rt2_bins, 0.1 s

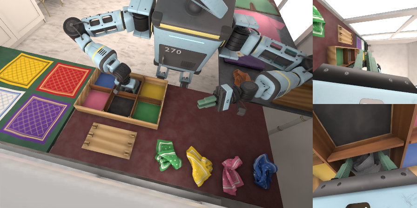R 281 -280 38, -17 -1 -98, -1 -100 1, 77. L 437 119 294, 45 -88 -18, -22 -30 93, 12. Base. Camera 785 -43 793, -51 -4 -86, -22 97 9

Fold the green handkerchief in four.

0 130 128 136 128 127 128 71 128 128 128 128 128 128 227 128 128 128
